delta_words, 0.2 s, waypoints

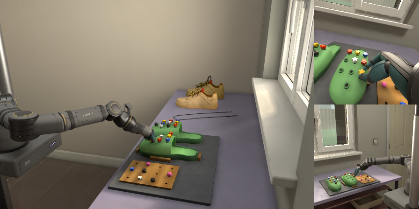R -31 521 1045, 29 82 49, 86 0 -50, 5, tips 13 26 105, 13 50 106, 5 37 58. Base. Camera 617, 0 33 94, 100 1 0

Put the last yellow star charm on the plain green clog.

R down 1 tipaway 1 close 5t501504499i501495499m500500500
